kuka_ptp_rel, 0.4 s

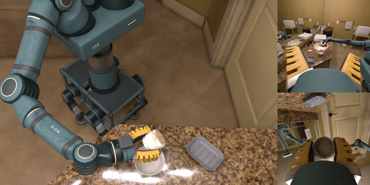R joints 68 95 93 76 142 -57 101, 658 -296 184, 46 88 -14, -88 47 0, 49. L joints 21 19 3 100 65 83 51, 542 195 469, 18 -98 -7, -98 -18 -11, 87. Torso joints 216. Camera 834 -549 890, -39 42 -82, 72 70 2

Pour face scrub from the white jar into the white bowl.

R: PTP_REL {A1 -1.48, A2 -6.50, A3 3.26, A4 0.96, A5 2.08, A6 -0.23, A7 6.62}
R: GRIP(39.6)
L: PTP_REL {A1 -0.42, A2 0.37, A3 0.14, A4 -0.41, A5 0.01, A6 -0.53, A7 0.39}
SET_torso({t1 -0.8})
